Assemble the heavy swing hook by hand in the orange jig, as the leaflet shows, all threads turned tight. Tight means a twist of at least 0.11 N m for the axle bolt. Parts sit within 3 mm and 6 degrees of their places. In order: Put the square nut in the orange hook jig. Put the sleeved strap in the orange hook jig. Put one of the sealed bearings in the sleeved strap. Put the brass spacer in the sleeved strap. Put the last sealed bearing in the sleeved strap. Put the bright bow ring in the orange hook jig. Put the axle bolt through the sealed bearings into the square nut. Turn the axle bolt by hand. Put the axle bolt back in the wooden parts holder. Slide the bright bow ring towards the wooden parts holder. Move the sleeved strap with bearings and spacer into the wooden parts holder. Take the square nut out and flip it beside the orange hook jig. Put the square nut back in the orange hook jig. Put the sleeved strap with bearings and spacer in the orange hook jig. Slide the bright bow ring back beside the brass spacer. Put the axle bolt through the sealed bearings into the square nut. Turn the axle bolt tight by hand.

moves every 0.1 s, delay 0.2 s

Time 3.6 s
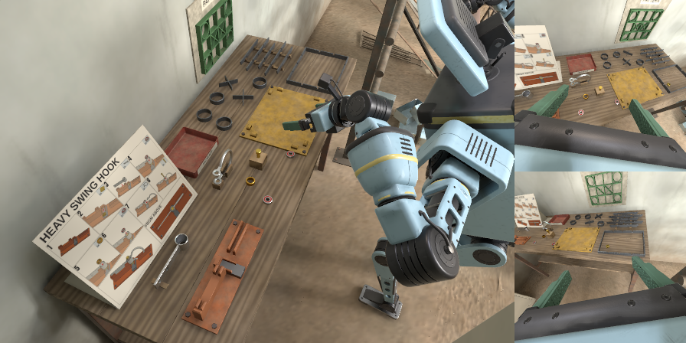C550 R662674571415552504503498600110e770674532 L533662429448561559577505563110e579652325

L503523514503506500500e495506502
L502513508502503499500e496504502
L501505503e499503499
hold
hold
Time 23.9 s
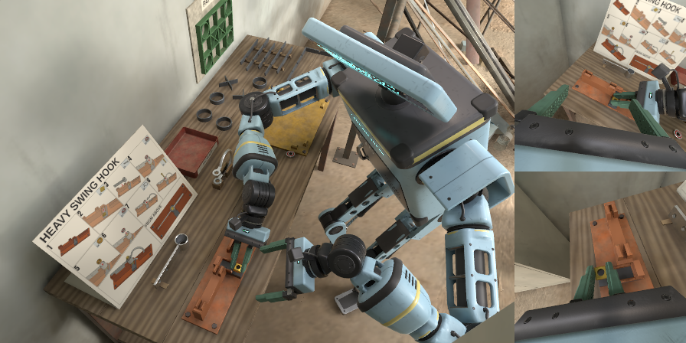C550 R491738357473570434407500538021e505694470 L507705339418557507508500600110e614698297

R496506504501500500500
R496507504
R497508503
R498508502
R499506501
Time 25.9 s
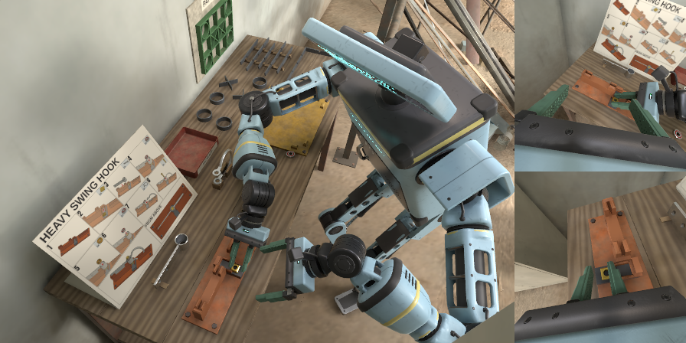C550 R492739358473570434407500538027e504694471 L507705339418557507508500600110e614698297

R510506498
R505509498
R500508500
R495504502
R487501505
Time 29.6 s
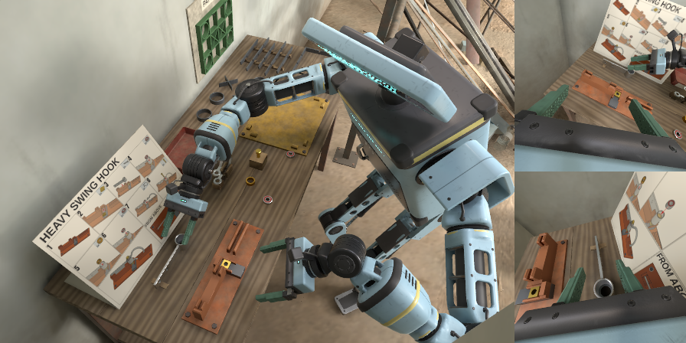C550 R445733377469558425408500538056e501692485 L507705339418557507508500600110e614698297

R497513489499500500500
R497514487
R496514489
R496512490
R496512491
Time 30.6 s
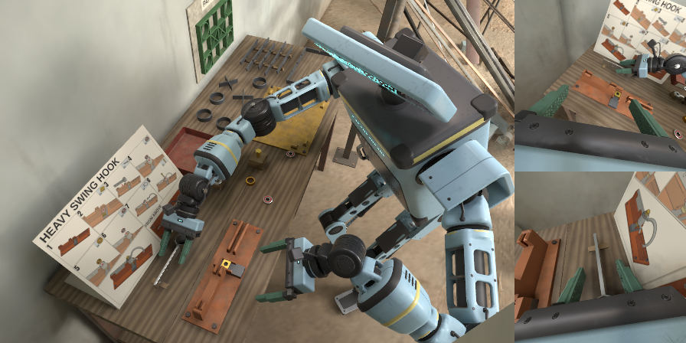C550 R442745368469557424407500538056e507699469 L507705339418557507508500600110e614698297

R500500500500500500460
R500500500500500500460
R499500500500500501465
hold
R500500500500500500500
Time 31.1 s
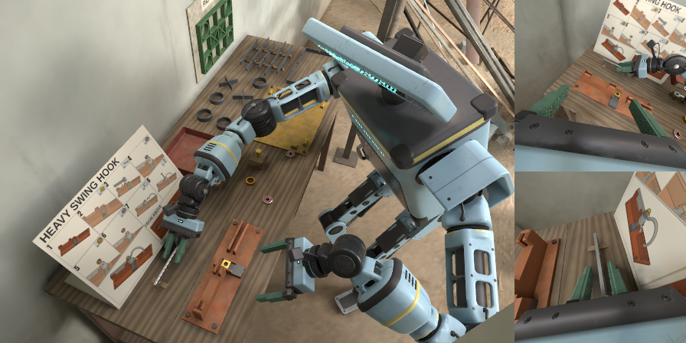C550 R442745368469557424407500538020e507699469 L507705339418557507508500600110e614698297

hold
hold
R500496500
R501489499
R504478498
R510471495
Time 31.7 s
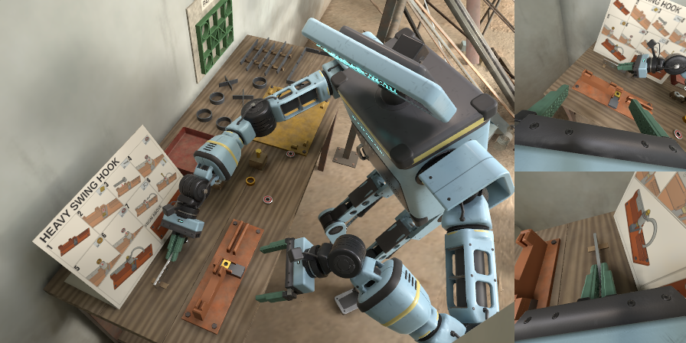C550 R442744368469557424407500538006e507699469 L507705339418557507508500600110e614698297

R522471488
R533474482
R540479479
R541481478
R540483478
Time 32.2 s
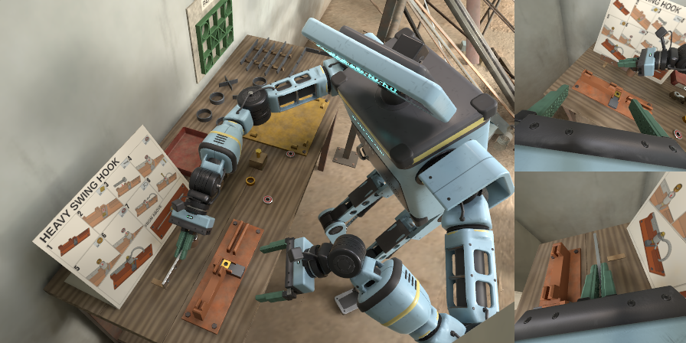C550 R454730362468557424408499538006e503690473 L507705339418557507508500600110e614698297

R537485480
R531491484
R523498488
R514505492
R505508497e501501497
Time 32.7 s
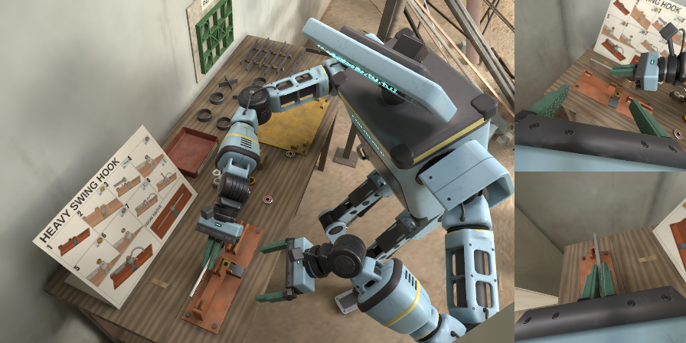C550 R473723351468557424408499538006e503687469 L507705339418557507508500600110e614698297

R500506500e500500499
hold
hold
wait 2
R501502501
R501504501
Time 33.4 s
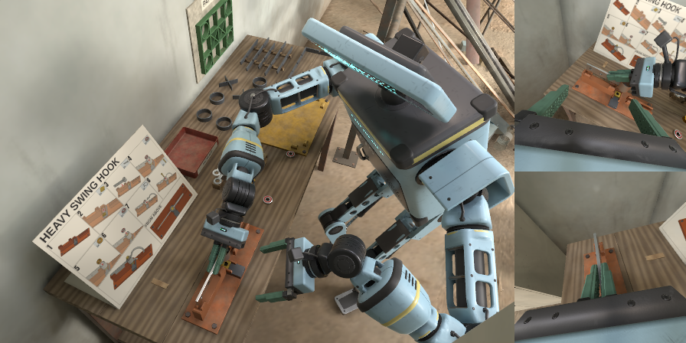C550 R475726350469557424408500538006e504688467 L507705339418557507508500600110e614698297

R501506501
R500508501500499499500
R500508501
R500507500
R500508500
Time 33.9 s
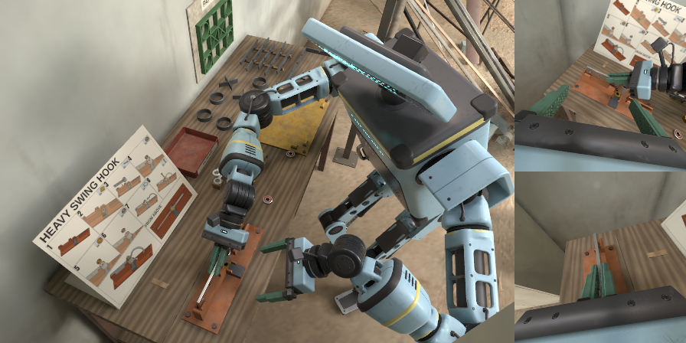C550 R476729350470557424407500537006e504690468 L507705339418557507508500600110e614698297

R501509500
R500509500
R500505500
R500502499
R499500498
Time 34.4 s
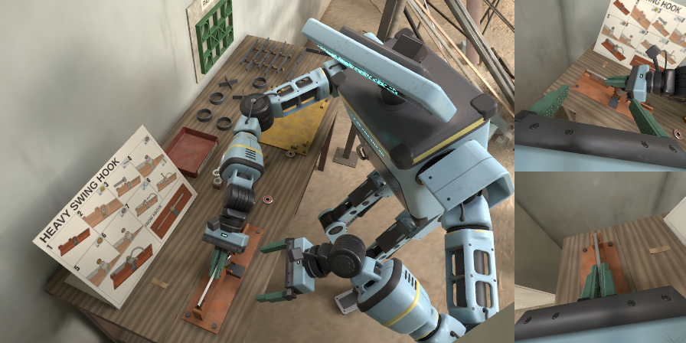C550 R475734350470557424407501537006e505692467 L507705339418557507508500600110e614698297

hold
R500499499
R500499500
R500500501500500500520
hold
hold
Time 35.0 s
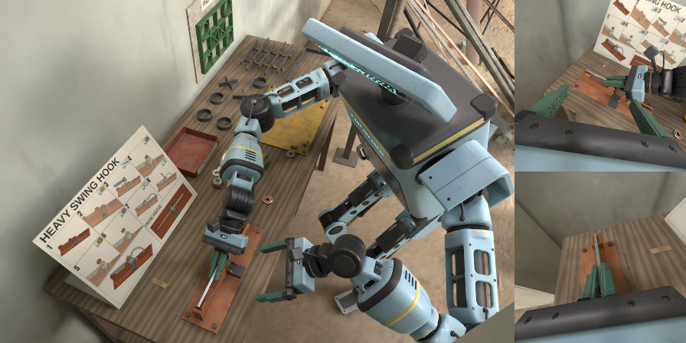C550 R475734349470557424407500537006e506693466 L507705339418557507508500600110e614698297

hold
hold
R501500500
hold
R500500500
hold
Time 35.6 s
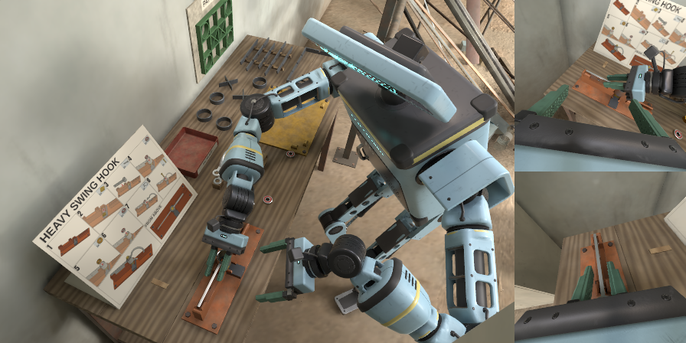C550 R475734350470557424407500537026e505693467 L507705339418557507508500600110e614698297

R500500500
R501496503
R502490507
R503483515
R504478523500502500500 L500500501500500500460
R501478534500504500500e490490535 L501502505500502500460
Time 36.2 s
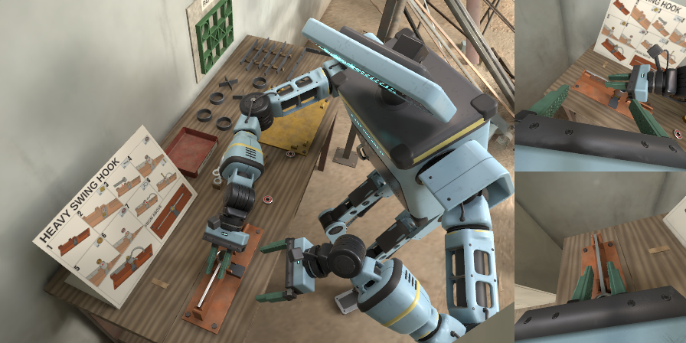C550 R476732351470557424407501537026e505692468 L507705339418557507508500600110e614698297

R498481544500506500500e490490542 L501505512500504500460
R494487550500507500500 L502509522500508500461
R491493551500508500500 L503513533500512500500
R490496551500509500500 L504516541500515500500
R490496552501509500500e502498545 L505519547500517500500
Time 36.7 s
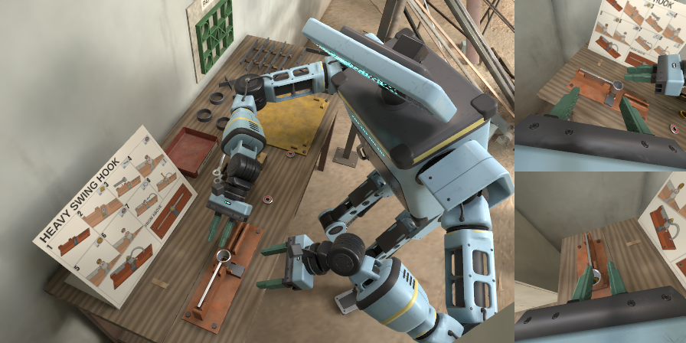C550 R476721371463557427411500545026e500688489 L508707344419557512515500599066e614699298

R491496552501509500500e504494543 L506519549500518500500
R491496552500509500500e507495543 L506519550500518500500
R490497552500509499500 L506519550500518500500
R490497553500509499500 L506520550500518499500
R491496552500508500500 L506519549500518499500e479512513
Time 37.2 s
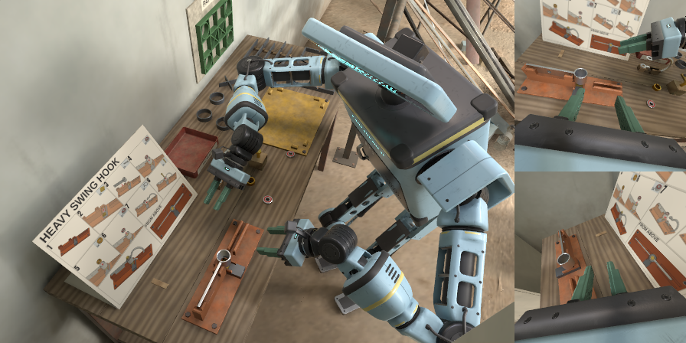C550 R471719400451557434420500560026e501687513 L510717370427557537545500589056e607707302

R491495552501508500500 L507520549500518500500e479511514
R491495552501509500500 L507519548500518500500
R490496552500509500500e521491537 L507519548500518500500
R490497552500509500500e523490536 L507519546500518500500
R491496551500509500500e525491534 L507519543500517500500
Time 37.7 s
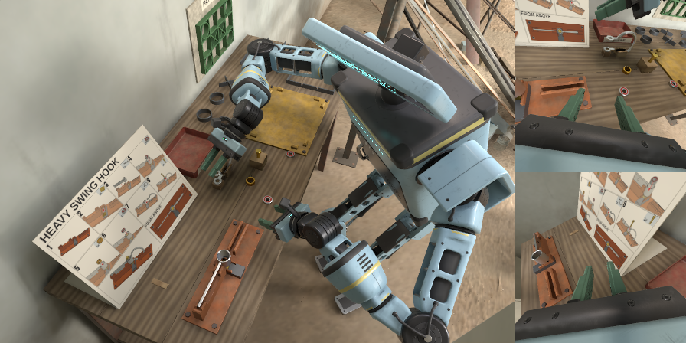C550 R466716429441557443431500572026e510685536 L513728397444558559573500569056e595715310

R492495549500508500500e526491531 L504517536500513500500
R492496547500508500500 L501516528500508500500
R493496541500507500500 L500514518500504500500
R494497532500505500500 L498509509500502500500
R496498522501504500500 L498505504
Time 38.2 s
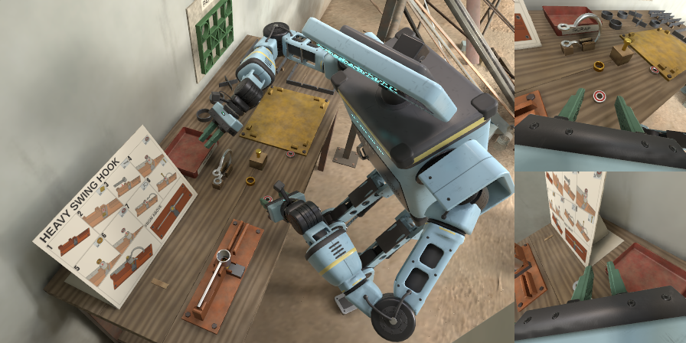C550 R461714457432557454444500583026e524680555 L516739419462558572588500547056e585720321

R497499514501503500500
R499499507
hold
R500500500
hold
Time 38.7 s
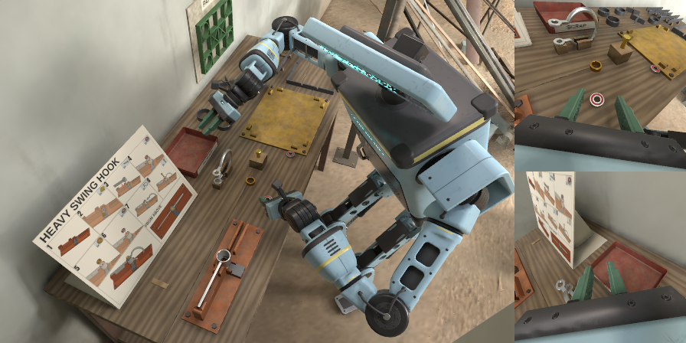C550 R459713468429557459449500586026e531678561 L515741421463558573589500545056e583722323

hold
L499504501
L498508502
L496512504
L495513506
L496511506
L498508505
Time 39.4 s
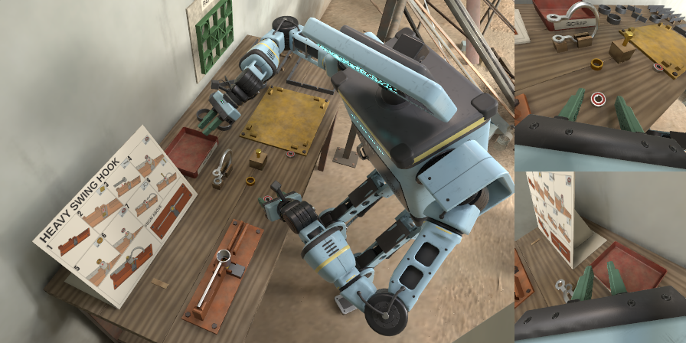C550 R459713469429557459449500586026e531678561 L514744422463558573589500545056e583723324

L499505503
hold
hold
L500500500500500500460
L500500500500500500460
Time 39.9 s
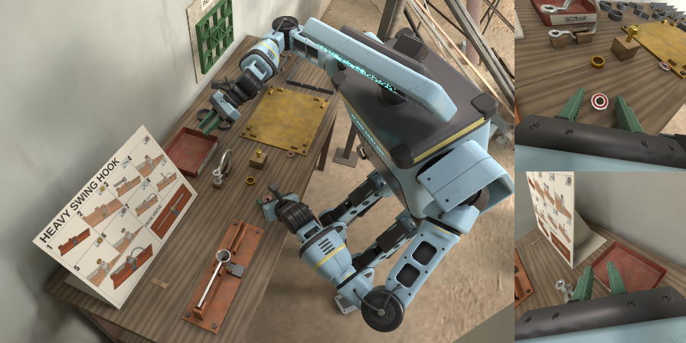C550 R459713468429557459449500586026e531678561 L513748424463558573589500545056e583725327

L500500500500500500460
L500500500500500500461
hold
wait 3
L500494500
L500488499500499500500
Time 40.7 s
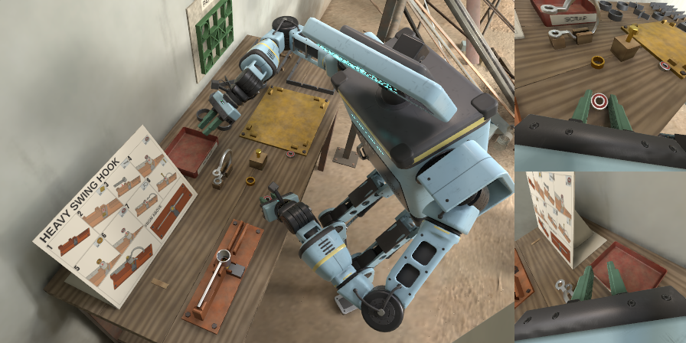C550 R459713468429557459449500586026e531678561 L513748424463558573589500545030e583725327

L496480493500497500500
L491474485500495500500
L483476472500491500500
L477482460500486500500
L474485455500485500500
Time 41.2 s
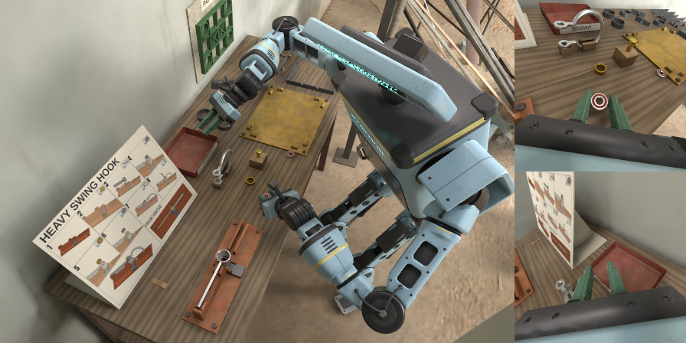C550 R459713469429557459449500586026e531678561 L511740421460558571587500549030e582722325

L473486454500484500500e507488484
L474487454500484500500
L474486454500484500500
L473485453499484500500
L474486453499484500500
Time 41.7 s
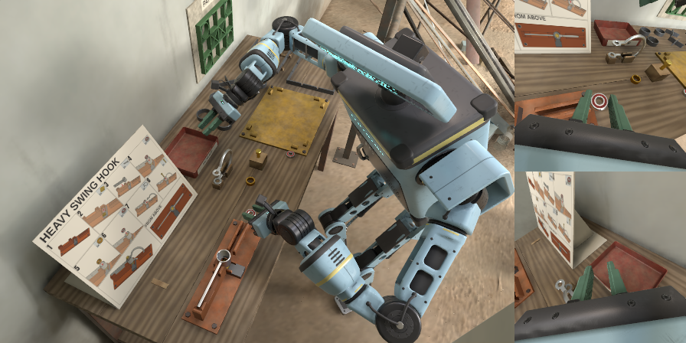C550 R459713469429557459449500586026e531678561 L498731397442558557570500571030e586716317

L475487454500484501500
L477488457500485501500
L481494465499488500500
L485500473500490500500
L492507485500494500500
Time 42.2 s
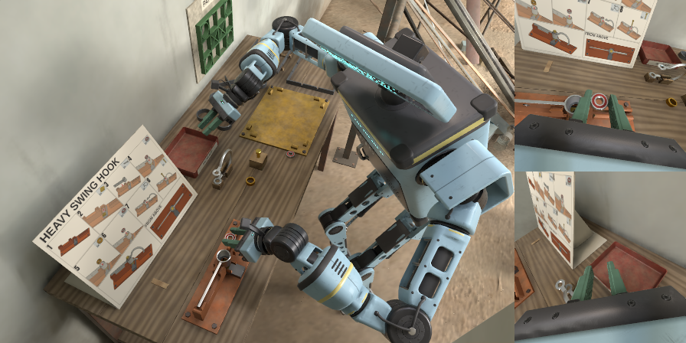C550 R459713468429557459449500586026e531678561 L484724372428558538546500589030e587712313

L497510494
hold
L500502501
hold
hold
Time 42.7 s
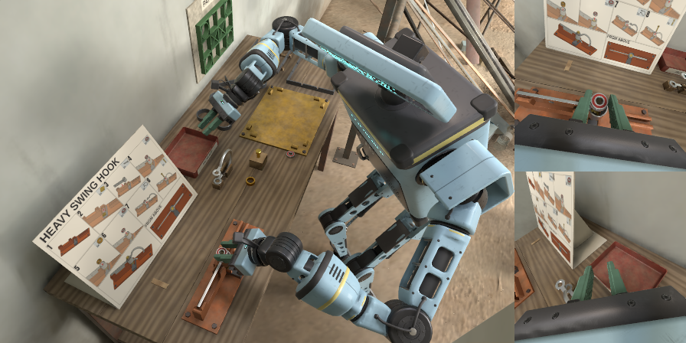C550 R459713468429557459449500586026e531678561 L480726364425558530537500593030e587713313

hold
L501502500
L502504500
L502506500
L502507500e503500499
L501507500e503500499
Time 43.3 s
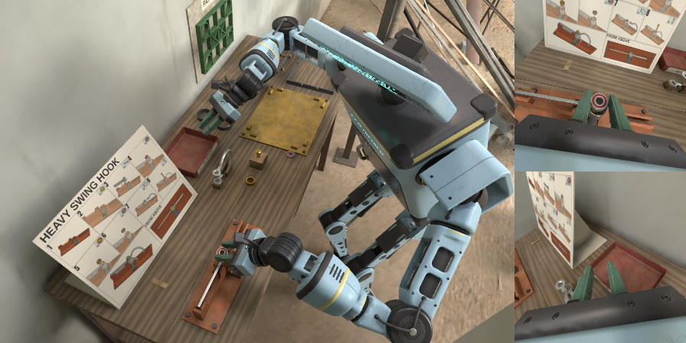C550 R459713469429557459449500586026e531678561 L480727364425558530538500593030e588713313

L500505500e502501500
L500503500e501501500
hold
hold
hold
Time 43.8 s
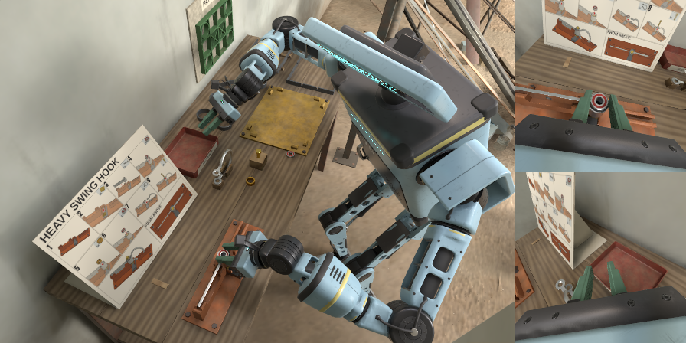C550 R459713469429557459449500586026e531678561 L481730364424558530538500593030e589713313

L500502499
L499502497
hold
hold
L500502499
hold
L500503500
L500503500500500500514
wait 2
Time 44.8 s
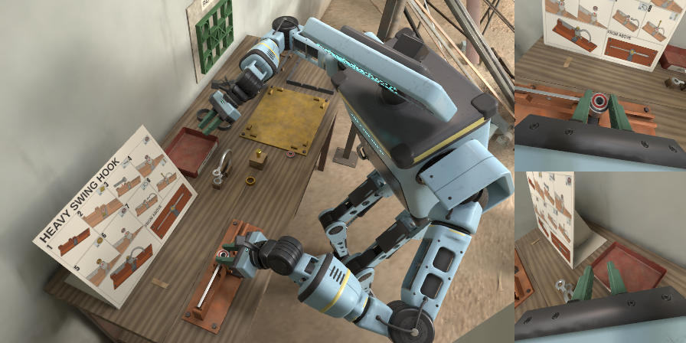C550 R459713469429557459449500586026e531678561 L481730364424558531538500593030e589713313

hold
hold
hold
L502495499
L506490498
L513483501500501500500
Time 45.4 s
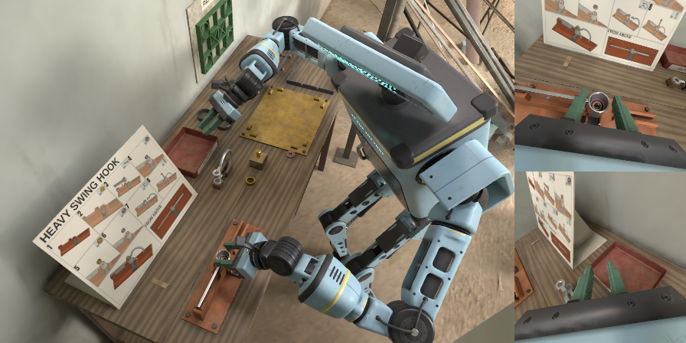C550 R459713469429557459449500586026e531678561 L481731364424558531538500593044e589714313

L518479509500504500512
L519485526500508500500
L517496542500512500500
L513505550501514500500
L511510552501514500500
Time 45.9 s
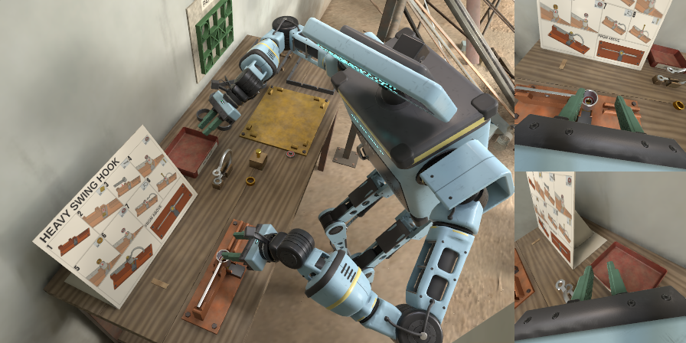C550 R459713468429557459449500586026e531678561 L488722369426558535543501590056e591711310

L510511551500514500500e483507515
L510511552500514500500e482506516
L510511552500514500500
L511511551501514500500
L510511550501514500500
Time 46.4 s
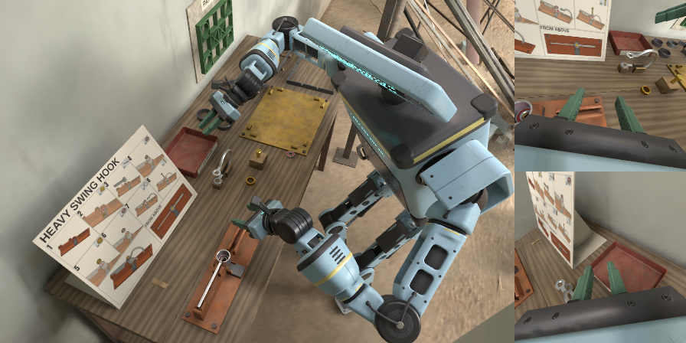C550 R459713468429557459449500586026e531678561 L494727397438557553565500576056e583715318

L510511550500514500500
L510510548500513500500
L510510546501513500500
L506512536501510500500
L502513527500506500500
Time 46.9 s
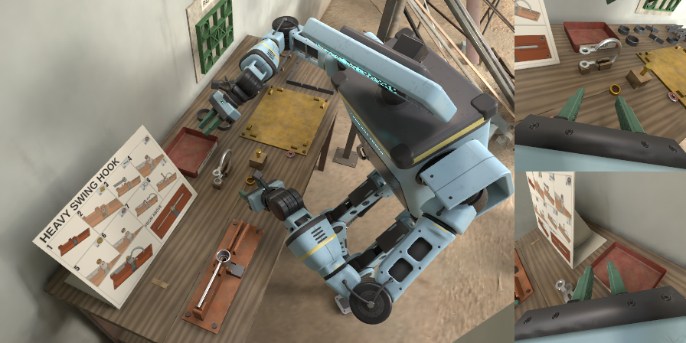C550 R459713468429557459449500586026e531678561 L499733425454557568583500556056e573720331

L500512517
L499509509500501500500
L499505504
hold
hold
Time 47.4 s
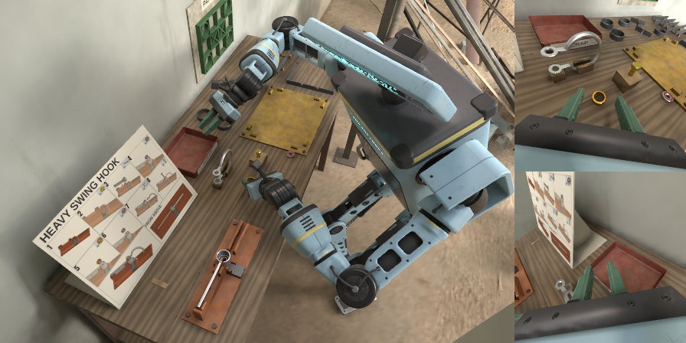C550 R459713469429557459449500586026e531678561 L500740438462557573589499546056e569723340

hold
L499502501e499498499
L499505503500500501500
L498509506
L497512509
L496512509
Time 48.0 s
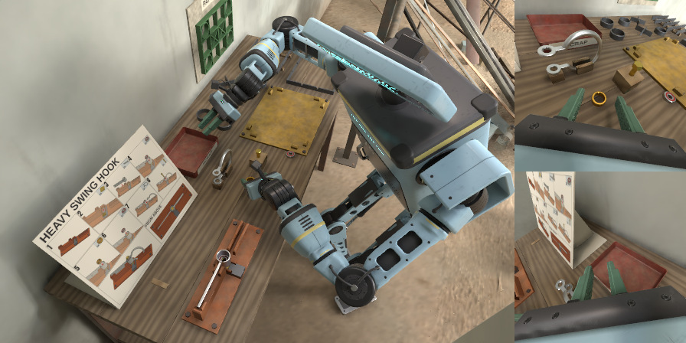C550 R459713468429557459449500586026e531678561 L500741439462557573589500546056e568723341

L496511507
L497508505
L498506503
L499503502
L500501501
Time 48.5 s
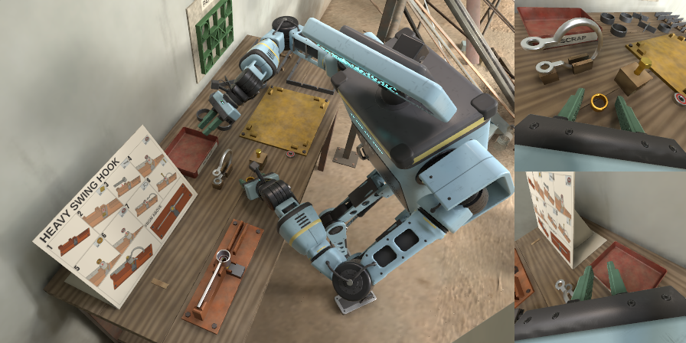C550 R459713469429557459449500586026e531678561 L498747444462556573589500546056e568725345

hold
L500500500500500500460
L500500500500500500460
L500500500500500500460
L500500500500500500460
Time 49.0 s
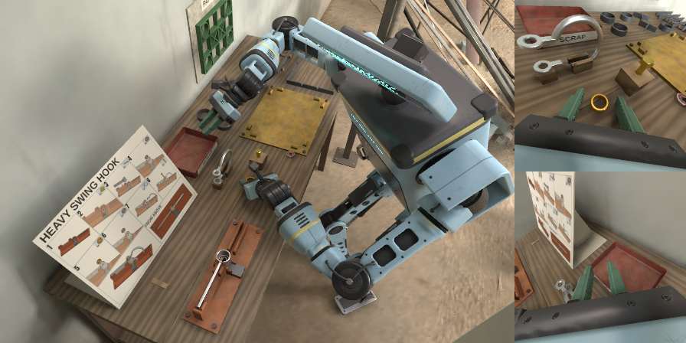C550 R459713468429557459449500586026e531678561 L498748444462556573589500546054e568725346

hold
hold
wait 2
L500495500
L500488498
L498479491500497500500
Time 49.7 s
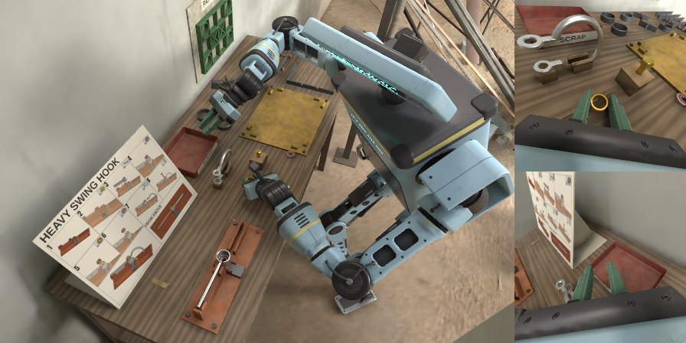C550 R459713468429557459449500586026e531678561 L498748444462557573589500546031e568725346

L495473482500494500500
L491477467500488500500
L489484454500484500500
L488488449501482500500
L486488447500481501500
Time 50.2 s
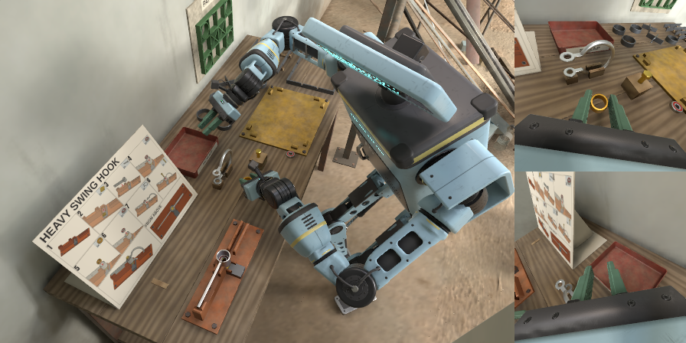C550 R459713469429557458449500586026e531678561 L495736433452557567582500558031e568722340

L487488448500482500500e515497479
L487488448500482500500e514495480
L487488447500481500500e514496483
L488488447500481500500e513496485
L488488447500482500500e511496486
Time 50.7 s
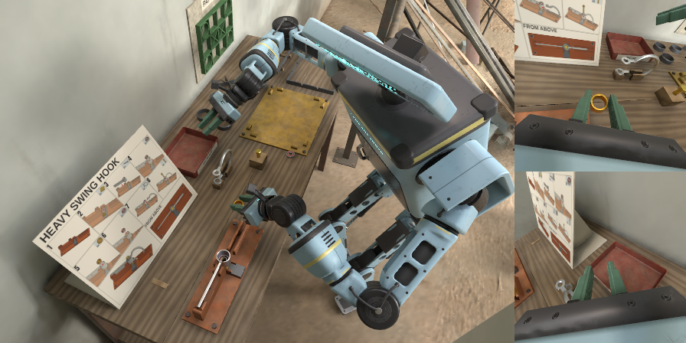C550 R459713469429557458449500586026e531678561 L488730404432556547557500582031e578722328

L488489448499482500500e509495488
L489489448499482500500e508495489
L490489451500483501500e507495490
L492495459500486500500
L493500468500489500500
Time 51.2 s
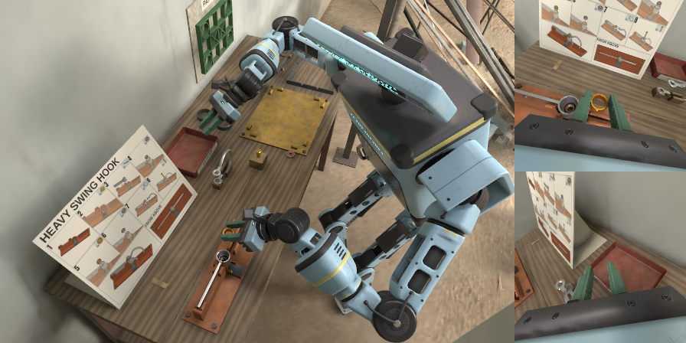C550 R459713468429557459449500586026e531678561 L483723375420556521526500597031e584719320

L496506482500493500500
L499510493
L500507498
L500503500
hold
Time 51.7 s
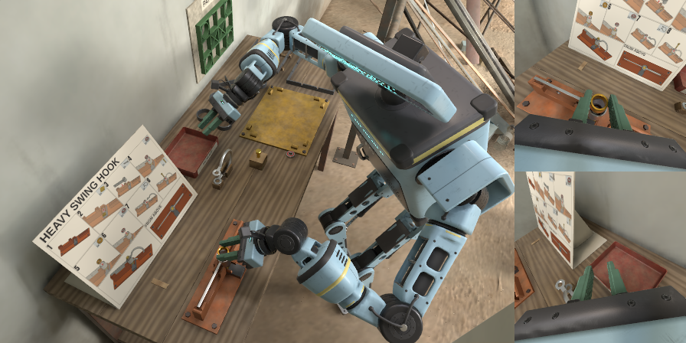C550 R459713469429557459449500586026e531678561 L480725363418556509511500599031e586719318

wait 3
L500501501
L499503501499500500500
L499506501
L499507501
L500507501
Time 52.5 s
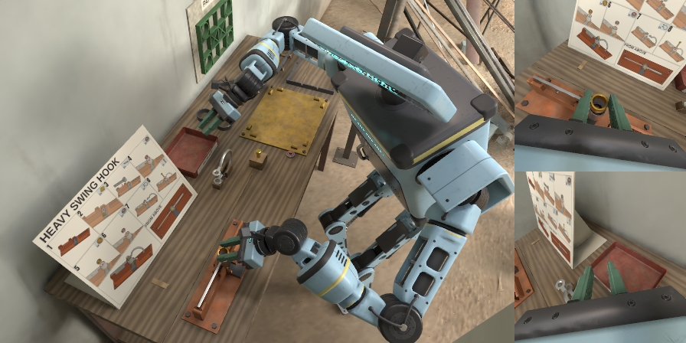C550 R459713469429557459449500586026e531678561 L480726363418556509512501599031e586720319

L500506501
L500505501
L500504500
hold
hold
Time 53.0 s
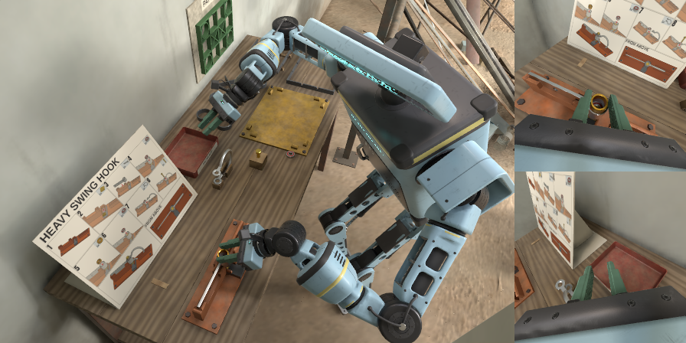C550 R459713468429557459449500586026e531678561 L480729363418556509512501599031e587721320

hold
hold
L499501498
L499501497
L499501497
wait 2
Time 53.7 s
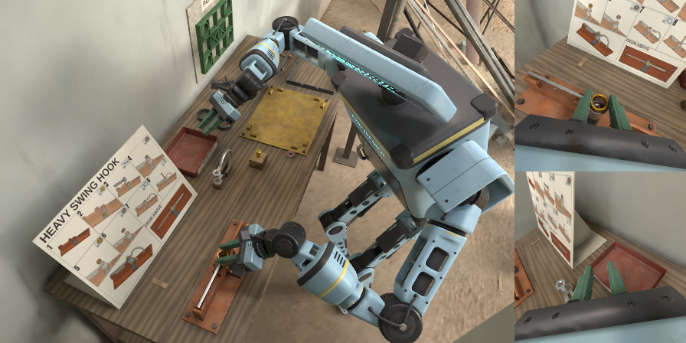C550 R459713469429557459449500586026e531678561 L480730363418556509512501599031e587721319

L500501500500499499513
hold
hold
hold
hold
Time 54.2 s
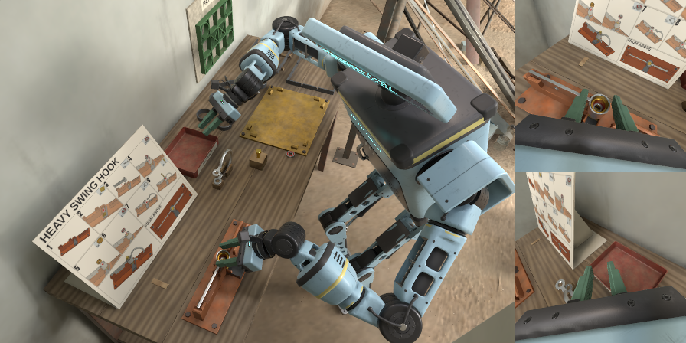C550 R459713468429557459449500586026e531678561 L480730363418557509511500599044e587721319

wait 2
L503495500
L508489501500501500500
L515482504500503500500
L522478511499506500512
L524483524500512500500
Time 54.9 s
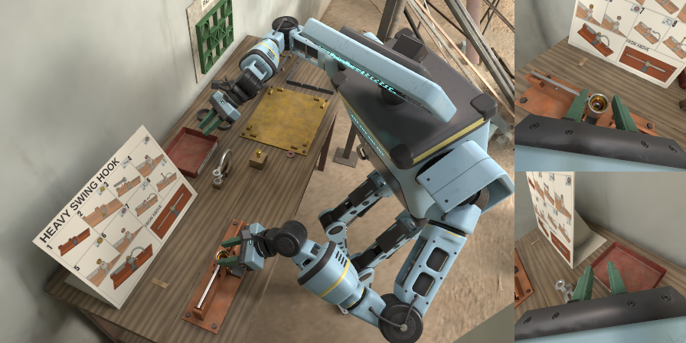C550 R459713469429557459449500586026e531678561 L481728363418557509512500599044e588721319

L523493536500516500500e504495495
L520502542500518500500e501498498
L518506542500519500500
L517508542500519500500
L517507542500519500500
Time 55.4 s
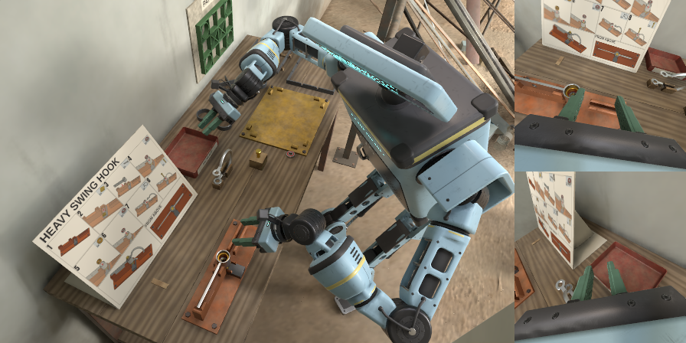C550 R459713469429557459449500586026e531678561 L493722378422557528534501594056e590718315

L518507542501519499500
L518507541501518499500
L518508541500518500500
L518507541500519500500
L518507541500519500500
